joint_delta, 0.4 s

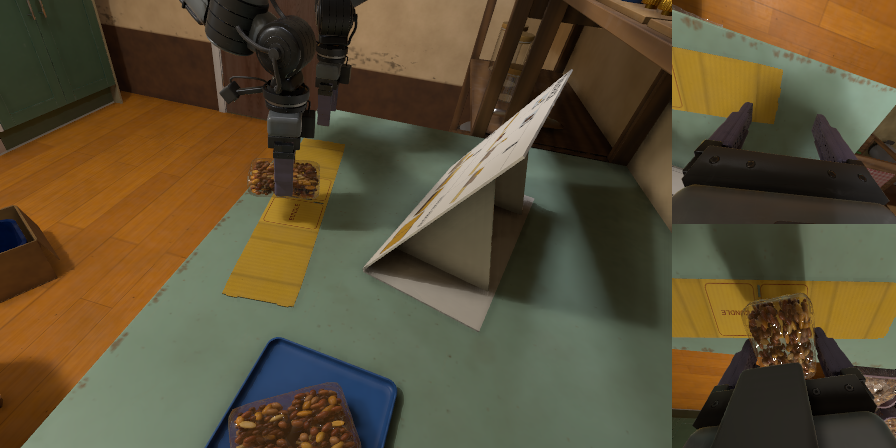R joints -43 13 -3 115 -21 -70 -17, 156 -249 83, -1 -1 -100, 75 -66 0, 81. L joints -15 20 -92 99 56 -71 75, -20 14 72, 0 0 -100, -60 80 0, 84. Torso joints 662. Base. Camera 600 -594 432, -52 58 -63, 69 72 8

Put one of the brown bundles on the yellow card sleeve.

R515579291485748520581498
